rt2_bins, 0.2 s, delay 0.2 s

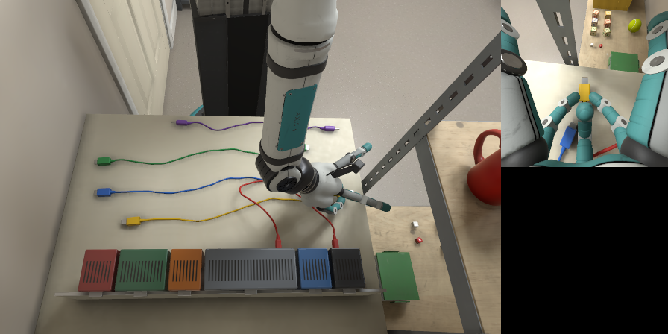R 543 130 35, 4 69 -72, 56 -61 -56, 91, tips 0 -125 123, 111 -36 129, 10 10 146, 13 -17 93, -13 -7 146. Base. Camera 768 -174 756, -41 13 -90, 19 98 6

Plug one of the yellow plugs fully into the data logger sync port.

0 103 129 141 128 128 117 132 128 128 128 128 128 128 128 128 128 128 128 128 128 128 128 128 128 128
